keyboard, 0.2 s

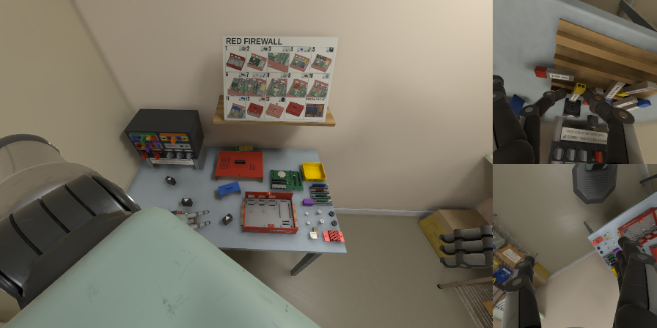R 410 327 46, 0 100 0, -83 0 56, 126, tips 0 -75 145, 23 74 147, 0 74 147, -23 74 147. L -269 758 314, -4 87 50, -99 5 -16, 25, tips 0 22 145, 23 -102 129, 0 -21 147, -23 -102 129. Base. Camera 1656, 0 76 65, 100 0 0

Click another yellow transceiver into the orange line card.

L> d2
